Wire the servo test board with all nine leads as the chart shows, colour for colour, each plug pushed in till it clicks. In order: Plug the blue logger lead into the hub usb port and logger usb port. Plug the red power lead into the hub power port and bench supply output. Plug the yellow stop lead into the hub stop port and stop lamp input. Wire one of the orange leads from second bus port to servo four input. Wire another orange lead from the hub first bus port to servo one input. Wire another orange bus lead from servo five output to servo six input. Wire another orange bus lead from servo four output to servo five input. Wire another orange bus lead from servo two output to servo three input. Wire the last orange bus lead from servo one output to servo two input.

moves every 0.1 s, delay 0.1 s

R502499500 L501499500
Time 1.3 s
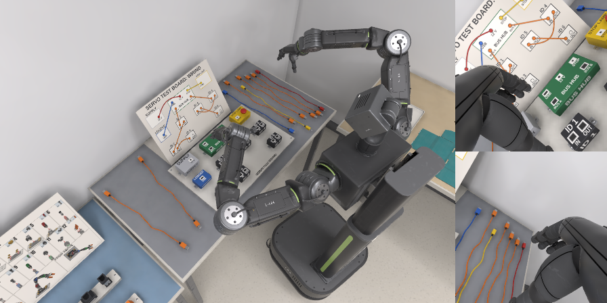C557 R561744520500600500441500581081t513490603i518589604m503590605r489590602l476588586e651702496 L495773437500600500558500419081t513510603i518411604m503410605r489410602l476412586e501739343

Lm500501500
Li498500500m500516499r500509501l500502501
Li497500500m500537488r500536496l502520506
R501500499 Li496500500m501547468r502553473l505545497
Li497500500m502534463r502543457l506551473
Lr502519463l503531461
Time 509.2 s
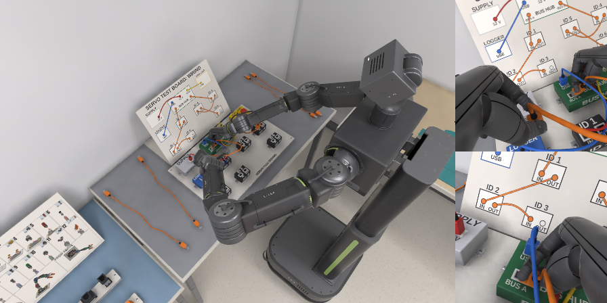C557 R479807458467588465426499567000t497546595i517527595m505539553r491536547l482535543e579743471 L479783424526590534576502436002t514471604i513451606m506462553r491464547l482465543e499710329

R500509497
hold
hold
hold
Lt502481493
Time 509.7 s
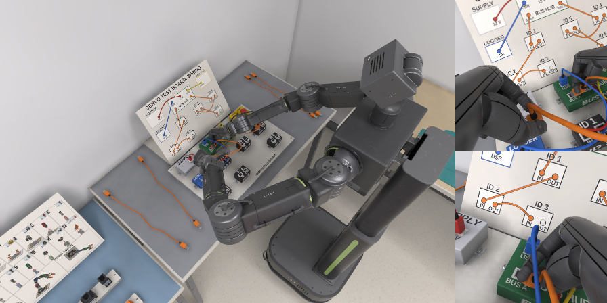C557 R479807458468588465426499567000t497547595i518525594m505539553r491536547l482535543e579743471 L479783424526590534576502436002t514471604i513451606m506462553r491464547l482465543e499710329

Rt516512495i500501501
hold
hold
hold
hold
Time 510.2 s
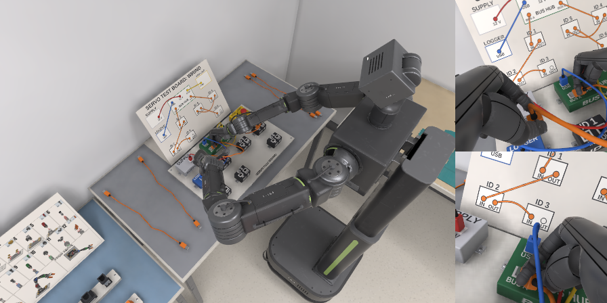C557 R479808458468588465426500567000t499549595i519521591m505539553r491536547l482535543e579743471 L478783424526590534576502436002t514471604i513451606m506462553r491464547l482465543e499710329

hold
hold
R501504498
hold
R501504499
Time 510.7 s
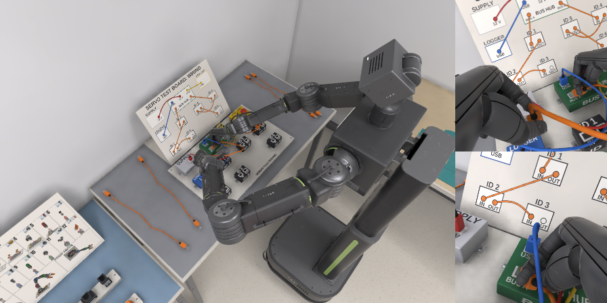C557 R479808458468588465426500567000t498549594i519521591m505539553r491536547l482535543e579743471 L478783424526590534576502436002t514471604i513451606m506462553r491464547l482465543e499710329

R501504499
hold
hold
R501505498
R501506498 Lt501481492i504521491
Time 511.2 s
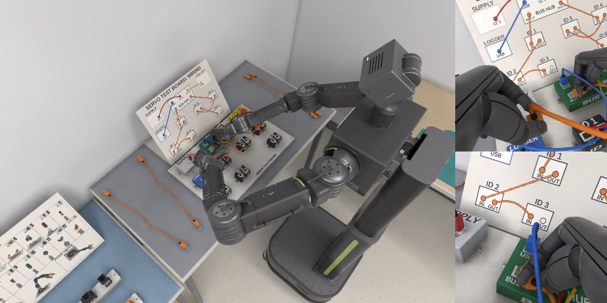C557 R479808458468588465426500567000t498549594i519521591m505539553r491536547l482535543e580743471 L478783424526590534576502436002t514471604i513451606m506462553r491464547l482465543e499710329

R501508498
R501509499
R501509498
Ri498507506
hold
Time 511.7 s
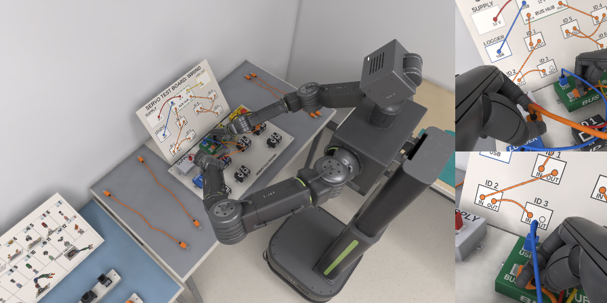C557 R479809458468588465426500567000t499549594i520517587m505540553r491536547l482535543e580744471 L479783424526590534576502436002t513471604i513451606m506462552r491464547l482465543e499710329

hold
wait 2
R500507498
hold
R501507499500499500500
hold
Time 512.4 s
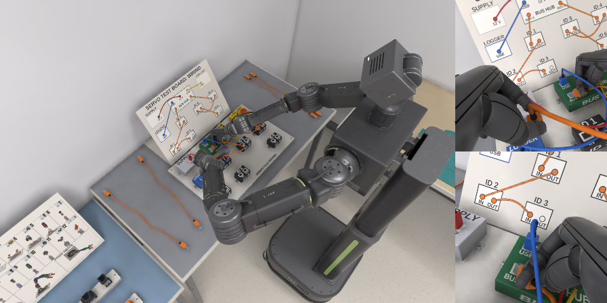C557 R479809458468588465426500567000t500550594i520517587m505540553r491536547l482535543e580744471 L479783424526590534576502436002t513471604i513451606m506462552r491464547l482465543e499710329

hold
R500506498i497510509
R500507498499501500500
R500507498499502500500
hold
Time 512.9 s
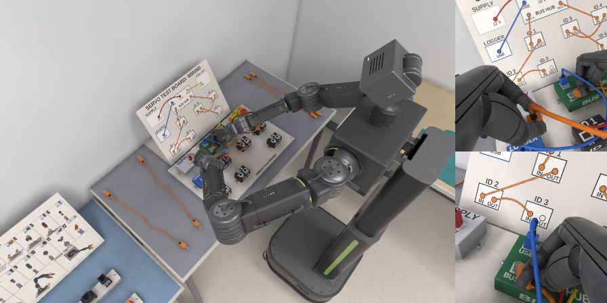C557 R480809458468588465426500567000t501550594i520516586m505540553r491536547l482535543e580744471 L479783424526590534576502436002t513471604i513451606m506462552r491464547l482465543e499710329

R499507498500500501500
Ri499506505
R501503500500499501500i499507506
Rt509508496
hold
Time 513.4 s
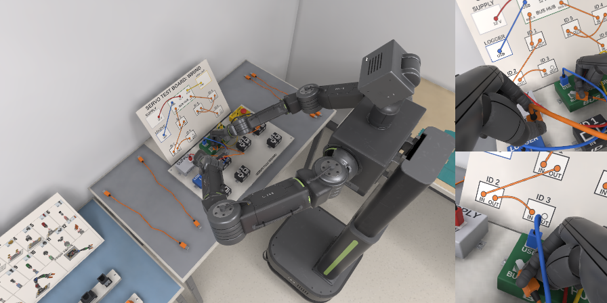C557 R479810458467588465426500567000t506551594i519518588m506540553r491536547l482535543e580745470 L478783424526590534576502436002t513471604i513451606m506462552r491464547l482465543e499710329

Ri498508507
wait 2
Rm500498500
Rt508507497i498509508m500499500r500500501
R502501501t506496503i496520513m500497503r500499502l501498502
R502500501t503479508i494534517m500496507r500498505l501498505
R502499501t506468510i493539517m500497506r500499507
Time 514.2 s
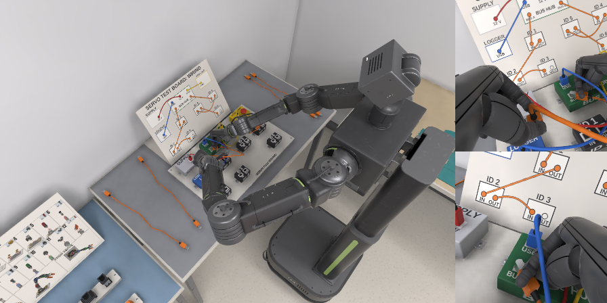C557 R479810458467588464426500567000t506551595i520518588m506540553r491535548l482535543e580745470 L478783424526590534576502436002t513471604i513451606m506462552r491464547l482465543e499710329

R502499501500500499500t509463510i493547517r500499507
R502500501500500498500t514459509i492553515
R501503501499499494500t520458508i493557512m499499504r500500504l500500501
R500505501498499489500t526460506i493558510l500500501
R500507503498498484500t528474503i495551506m500500502l500500501
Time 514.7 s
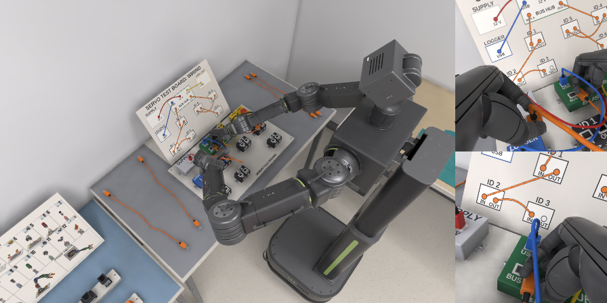C557 R479808457469588464425501567001t495524600i516537597m505537560r491533556l482533548e579743471 L479783424526590534576503436002t513471604i513451606m506462552r491464547l482465543e499710329

R498502503497498481500t505500500i500495500r500501499l500499501
R499503502496497481500t496527498i502474495m500500498r500500498l500500499
R501505500496498486500t496542492i504462487m500500497r500500497l500500498e480488455
Rt498536490i504467486l501501498
Rt497494502i498516505m500500502r500500501l501500502
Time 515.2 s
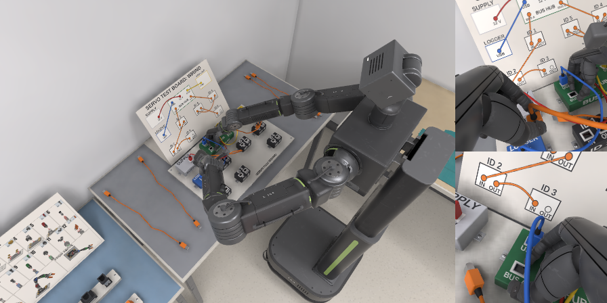C557 R479810458490591460426521564003t516525603i515544601m505537560r491533555l482533548e571738456 L478784424526590534576502436002t513471604i513451606m506462552r491464547l482465543e499710329

Rm500500502l500499502
Rt497489503m500500502l500499502
Ri498515503m500500501l500500501
Ri497515502r500501500
Rt500499500i498516502
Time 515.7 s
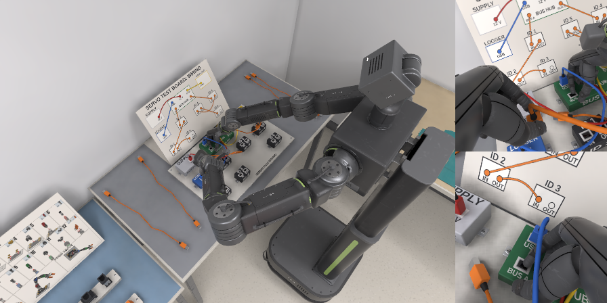C557 R479810457493591459426523564011t513520605i514550603m505537562r492533556l482533549e570737454 L479783424526590534576503436002t513471604i513451606m506462552r491464547l482465543e499710329

Ri497519503
Ri497521503
Ri497522503
Ri497524502
Ri497525502
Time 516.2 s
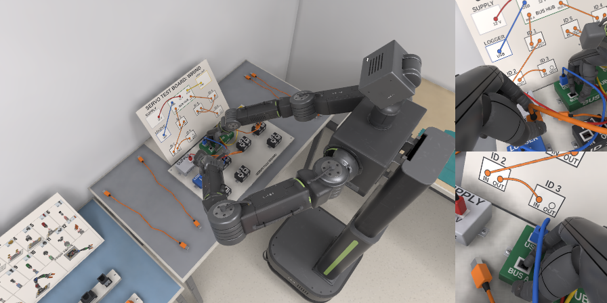C557 R479809457493591459426523564012t513519604i513551604m505537562r492534556l482533550e570737454 L478783424526590534576502436002t513471604i513451606m506462552r491464547l482465543e499710329

Ri497527501
Ri497529501r500500499
Ri497530501
Ri498531501
Ri498532500
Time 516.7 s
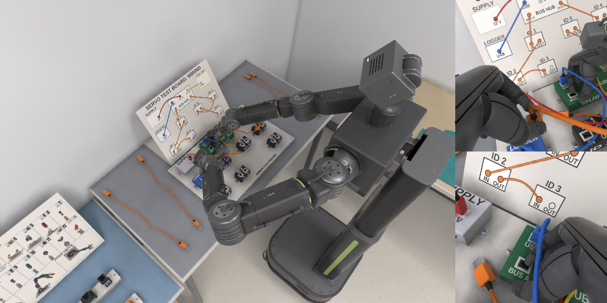C557 R479809457493591459426523564013t513519604i513552604m505537562r492534555l482533550e570737454 L479783424526590534576502436002t513471604i513451606m506462552r491464547l482465543e499710329

Ri498534500
Ri497535499
Ri497536499
Ri497537498
hold
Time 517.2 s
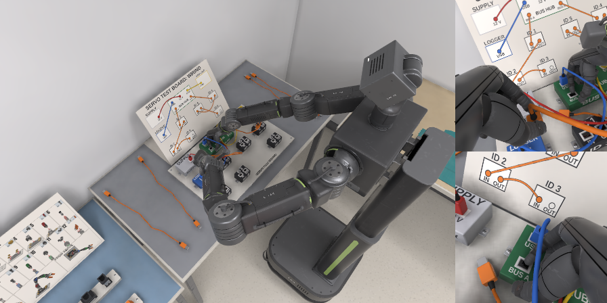C557 R480809457493591459426523564013t513519604i513553604m505537562r492534555l482533550e570737454 L479783424526590534576503436002t513471604i513451606m506462552r491464547l482465543e499710329

hold
hold
hold
R501500504t500497500i498539497
R502496504t500496500i498540497
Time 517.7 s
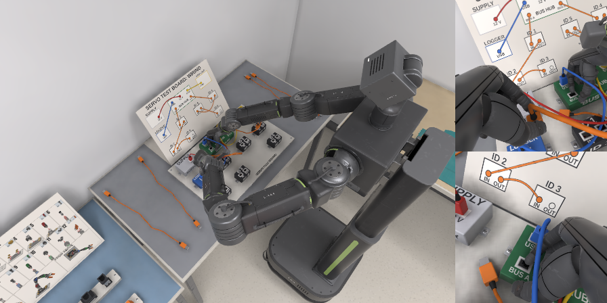C557 R480809457493591459426523564014t513519604i513554604m505537562r492534555l482533550e570737454 L479783424526590534576503436002t513471604i513451606m506462552r491464547l482465543e499710329

R505489503t500497500i499539497
R510482502500499500500
R516467501500498501500i499516495
R522451501501497503500i499508497
R529440501501496504500i499500499
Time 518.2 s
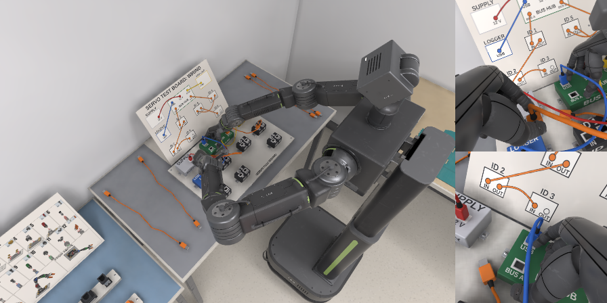C557 R482802457492591460425522563034t512516604i512587603m505537562r492534555l482533550e574736469 L478784424526590534576502436002t513471604i513451606m506462552r491464547l482465543e499710329

R533435501501495504500i500487502e527472556 L503498499
R536434504501495504500i501479503e529470551 L503496499
R537436508500495504500i501481502e530470546 L504493500
R541443516500494504500i501487501e535472544 L508482501501500502500
R544450525500494504500i500494500e543477543 L514468502502500503500
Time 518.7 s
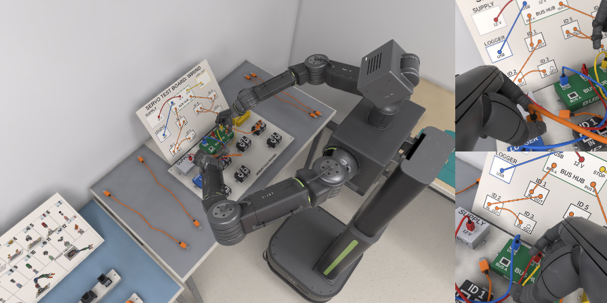C557 R494777459489592461421515559024t513516605i512567606m505537562r492534555l482533550e586726491 L479782424526590534576502436002t513471604i513451606m506462552r491464547l482465543e499710328

R549459534501494504500e549480541 L521454505503500504500
R552465540501494504500 L527444508504501505500
R554469544501494504500 L535443514504501505500
R554471546501494504500 L541446521505501506500
R555473547501495504500 L546452528505501506500e494489514
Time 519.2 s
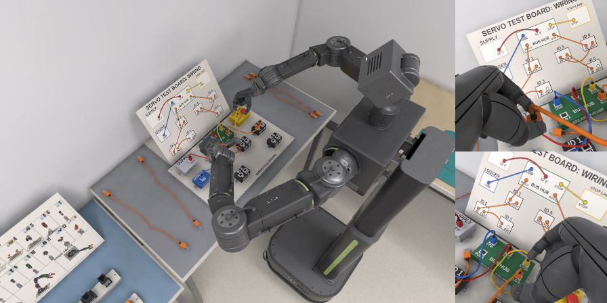C557 R513762473486591462416509553022t513516604i512564605m505537562r492534555l482533550e606718508 L488763427520590538576510436002t512471604i513451606m506462552r491464547l482465543e502707323

R554473547501495505500 L549456533505501506500
R554473547501495505500 L551458535505501506500
R553473545501494504500e565484509 L552459535505500506500
R548475540501495504500e557486504 L550461534505500505500
R540479533501496503500e548487501 L548463532505501505500
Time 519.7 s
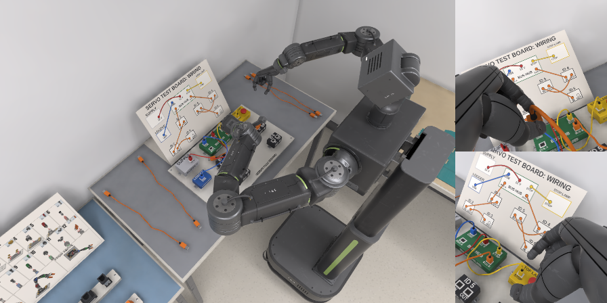C557 R534752492483591462412503547022t513516604i512564605m505537562r492534555l482533550e634713516 L507746441513589544574521436002t512471604i513451606m506462552r491464547l482465543e498703332

R527486523 L541466528504501504500
R516492513500498501500 L535470524504501504500
L529473520503500503500t502482493i504521490
L526475517503500503500e498483535
L525475516503500503500e500482534
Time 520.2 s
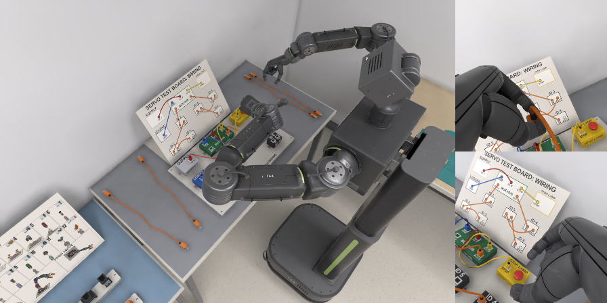C557 R543747500482591462410500544022t513516604i512564605m505537562r492534555l482533550e647710516 L522733452508587548573528437002t512471604i513452606m506462552r491464547l482465543e494697350

L524476516503501503500e502482532
L522478514e503482528
L519481512502501502500t504481493i503520491e504481523
R501499499 L514486508e505481517
L509491505t504480492i503519491e504484510
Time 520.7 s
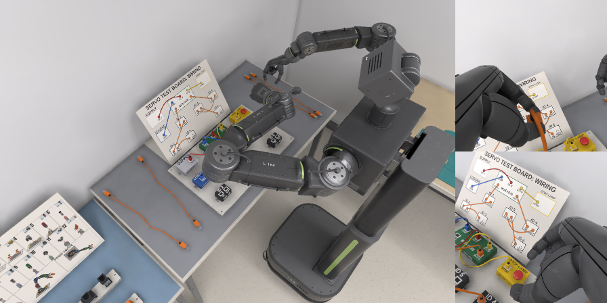C557 R543747500482591462410500544022t513516604i512564605m505537562r492534555l482533550e647710516 L530724458506586551571532438002t511472604i514452605m506462552r491464547l482465543e494689363

L504495502501500501500
hold
hold
hold
hold
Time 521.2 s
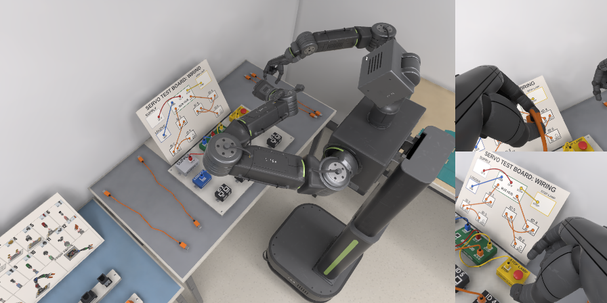C557 R543747500482591462410500544022t513516604i512564605m505537562r492534555l482533550e647710516 L532723459505585552571534438002t511472604i513452605m506462552r491464547l482465543e496685366

hold
R500499498 L500500498
hold
hold
R500500498
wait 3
L498496498501500501500
L495491499502500502500
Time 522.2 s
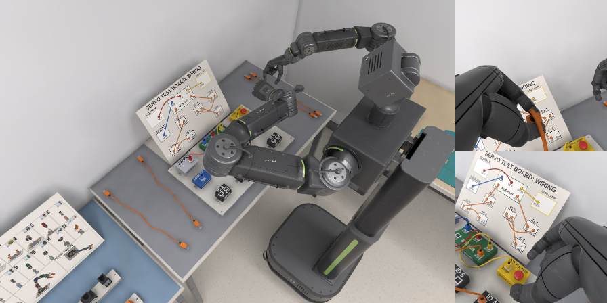C557 R543747499482591462410500544022t513516604i512564605m505537562r492534555l482533550e647710516 L532723459505585552571534438002t511472604i513452605m506462552r491464547l482465543e496685365

L490483499503500504500
L486477500504500505500
L483472500506500506500
L481469500507499507500e502493484
L480467501507500508500e503492484
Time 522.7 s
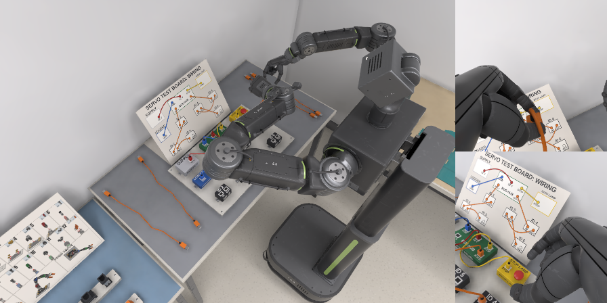C557 R543747499482591462410500544022t513516604i512564605m505537562r492534555l482533550e647710516 L527716459501583555569540439002t511472604i513452605m506462552r491464547l482465543e496684361

L480466501507500508500e503492485
L481464504507500509500e503493489
L484461507508500509500e503492495
L488458512509500510500e504490503
L492454516509500510500
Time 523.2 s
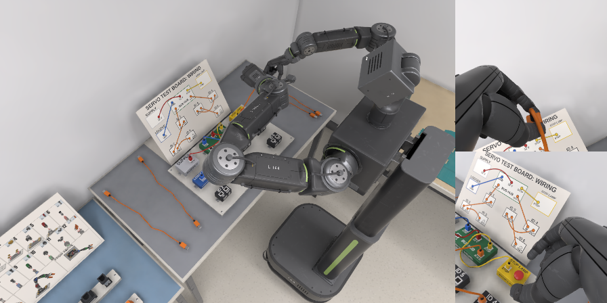C557 R543747499482591462410500544022t513516604i512564605m505537562r492534555l482533550e647710516 L519702461491577563564553444002t511472604i513452605m506462552r491464547l482465543e497681356

R499499497 L495452519509500511500
R495499494 L496451521510499510500
R490499488 L497450521510500511500e506486517
R485499484 L496451521510500511500e507485517
R482499480 L496451520510500511500e508485517
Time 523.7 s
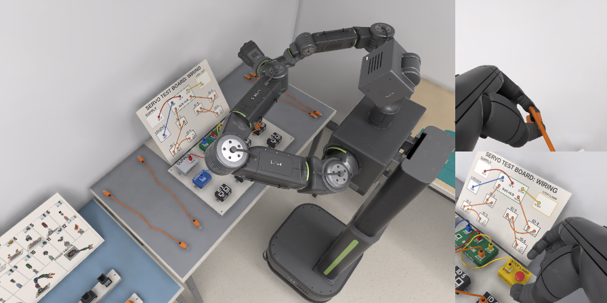C557 R541747498482591462410500544022t513516604i512564605m505537562r492534555l482533550e645710516 L516683469481567572555568452002t511472604i513452605m506462552r491464547l482465543e499676361

R481499479 L496453520510500510500e507487517
R483499481 L497459517509500509500
R486499485 L498467513507500507500
R491499490 L499479508505500505500
R495499494 L500488504
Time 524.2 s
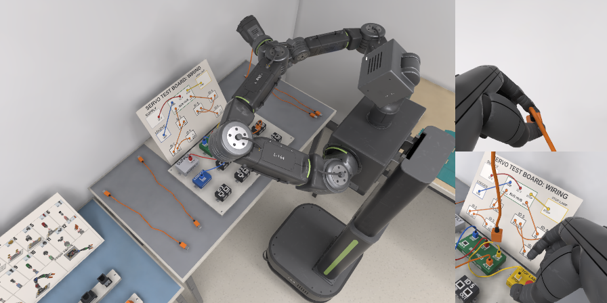C557 R534747491482591462410500544022t513516604i512564605m505537562r492534555l482533550e637710516 L514665478473555579545580460002t511472604i513452605m506462552r491464547l482465543e502670366

hold
hold
hold
hold
hold
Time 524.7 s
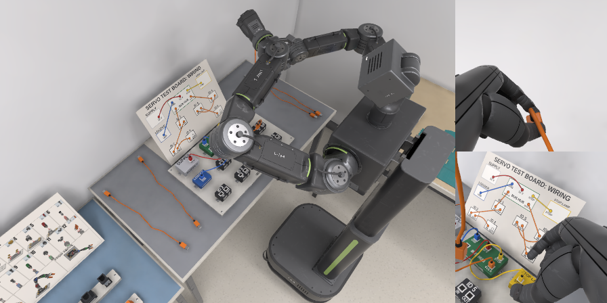C557 R532747490482591462410500544022t513516604i512564605m505537562r492534555l482533550e635710516 L513662479472552581543582462002t511472604i513452605m506462552r491464547l482465543e502670368

hold
hold
hold
hold
hold
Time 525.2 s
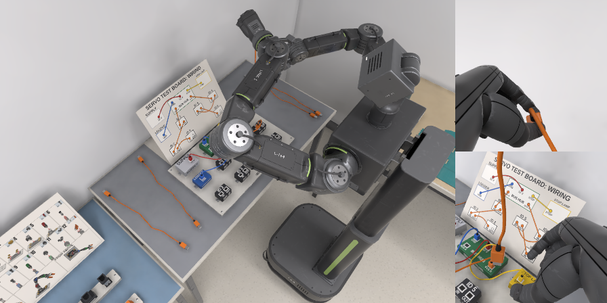C557 R532747490482591462410500544022t513516604i512564605m505537562r492534555l482533550e635710516 L513662479472552581543582462002t511472604i513452605m506462552r491464547l482465543e502670368

hold
hold
hold
hold
hold
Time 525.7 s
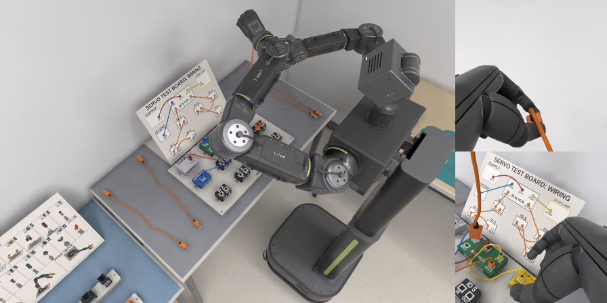C557 R532747490482591462410500544022t513516604i512564605m505537562r492534555l482533550e635710516 L513662479472552581543582462002t511472604i513452605m506462552r491464547l482465543e502670368

hold
hold
hold
hold
hold
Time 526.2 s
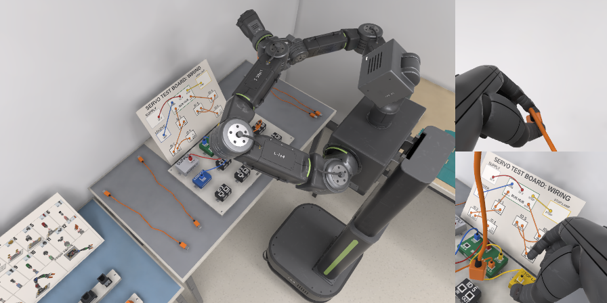C557 R532747490482591462410500544022t513516604i512564605m505537562r492534555l482533550e635710516 L513662479472552581543582462002t511472604i513452605m506462552r491464547l482465543e502670368

hold
hold
hold
hold
hold
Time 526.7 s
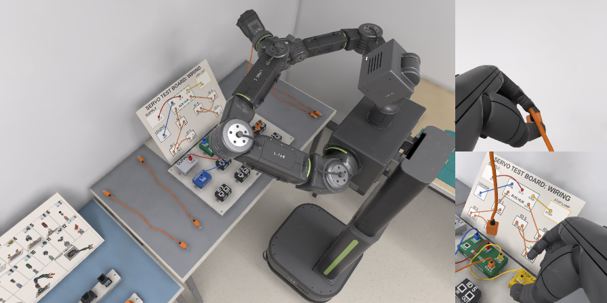C557 R532747490482591462410500544022t513516604i512564605m505537562r492534555l482533550e635710516 L513662479472552581543582462002t511472604i513452605m506462552r491464547l482465543e502670368

hold
hold
hold
hold
hold
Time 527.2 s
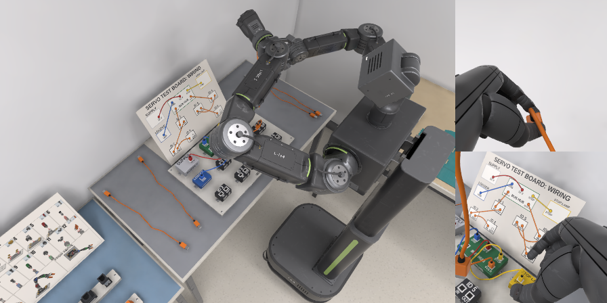C557 R532747490482591462410500544022t513516604i512564605m505537562r492534555l482533550e635710516 L513662479472552581543582462002t511472604i513452605m506462552r491464547l482465543e502670368

hold
hold
hold
hold
hold
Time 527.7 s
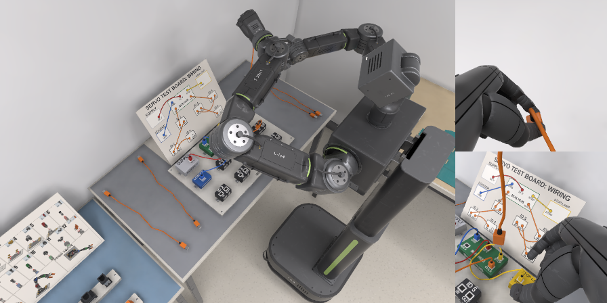C557 R532747490482591462410500544022t513516604i512564605m505537562r492534555l482533550e635710516 L513662479472552581543582462002t511472604i513452605m506462552r491464547l482465543e502670368

hold
hold
hold
hold
hold
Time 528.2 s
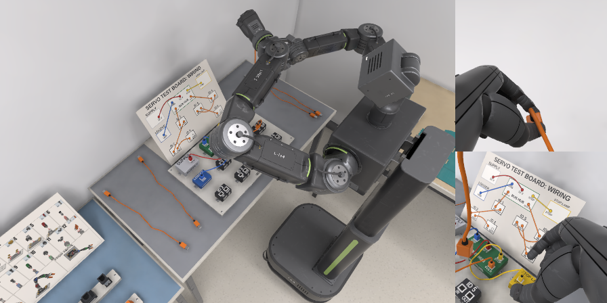C557 R532747490482591462410500544022t513516604i512564605m505537562r492534555l482533550e635710516 L513662479472552581543582462002t511472604i513452605m506462552r491464547l482465543e502670368

hold
hold
hold
hold
hold
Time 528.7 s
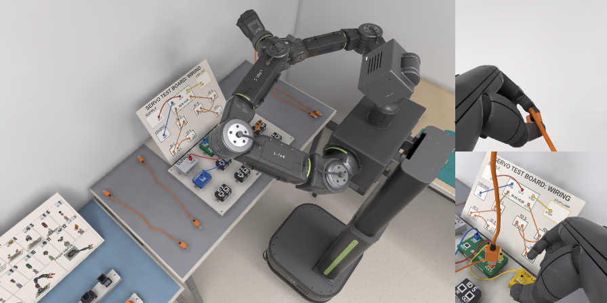C557 R532747490482591462410500544022t513516604i512564605m505537562r492534555l482533550e635710516 L513662479472552581543582462002t511472604i513452605m506462552r491464547l482465543e502670368

hold
hold
hold
hold
hold
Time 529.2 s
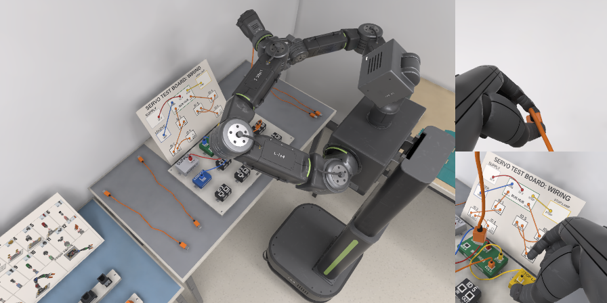C557 R532747490482591462410500544022t513516604i512564605m505537562r492534555l482533550e635710516 L513662479472552581543582462002t511472604i513452605m506462552r491464547l482465543e502670368

hold
hold
hold
hold
hold
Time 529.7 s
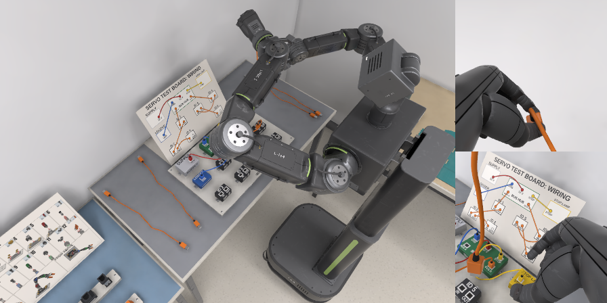C557 R532747490482591462410500544022t513516604i512564605m505537562r492534555l482533550e635710516 L513662479472552581543582462002t511472604i513452605m506462552r491464547l482465543e502670368

hold
hold
hold
hold
hold
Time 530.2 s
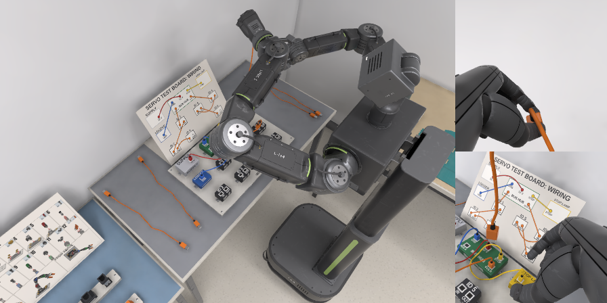C557 R532747490482591462410500544022t513516604i512564605m505537562r492534555l482533550e635710516 L513662479472552581543582462002t511472604i513452605m506462552r491464547l482465543e502670368

hold
hold
hold
hold
hold
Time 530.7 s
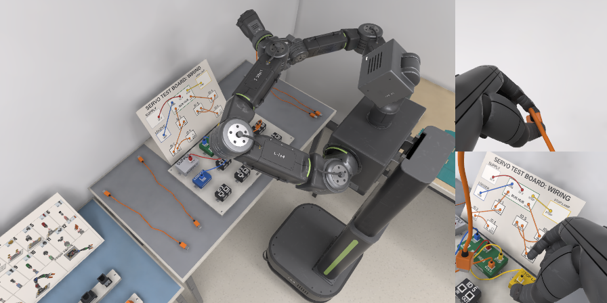C557 R532747490482591462410500544022t513516604i512564605m505537562r492534555l482533550e635710516 L513662479472552581543582462002t511472604i513452605m506462552r491464547l482465543e502670368

hold
hold
hold
hold
hold
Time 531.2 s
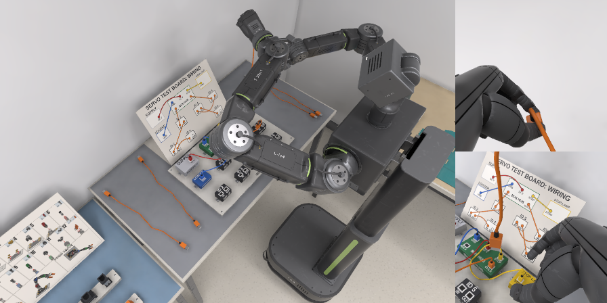C557 R532747490482591462410500544022t513516604i512564605m505537562r492534555l482533550e635710516 L513662479472552581543582462002t511472604i513452605m506462552r491464547l482465543e502670368

hold
hold
hold
hold
hold
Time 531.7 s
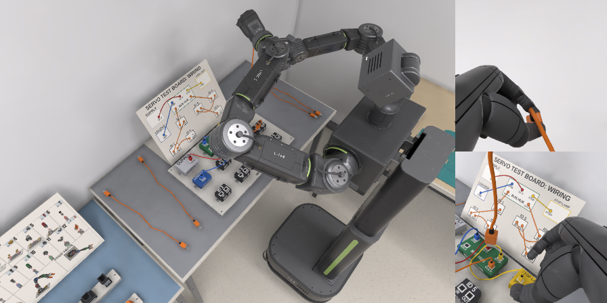C557 R532747490482591462410500544022t513516604i512564605m505537562r492534555l482533550e635710516 L513662479472552581543582462002t511472604i513452605m506462552r491464547l482465543e502670368

hold
hold
hold
hold
hold
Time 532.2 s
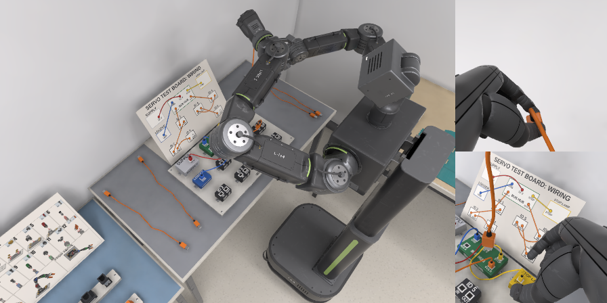C557 R532747490482591462410500544022t513516604i512564605m505537562r492534555l482533550e635710516 L513662479472552581543582462002t511472604i513452605m506462552r491464547l482465543e502670368

hold
hold
hold
hold
hold
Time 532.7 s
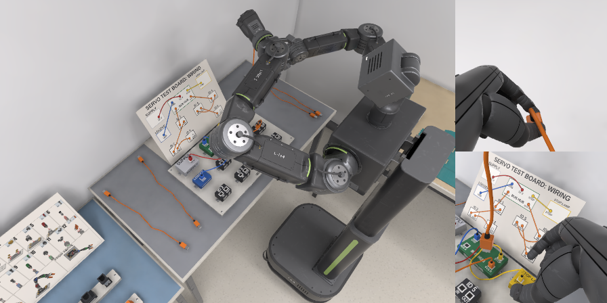C557 R532747490482591462410500544022t513516604i512564605m505537562r492534555l482533550e635710516 L513662479472552581543582462002t511472604i513452605m506462552r491464547l482465543e502670368

hold
hold
hold
hold
hold
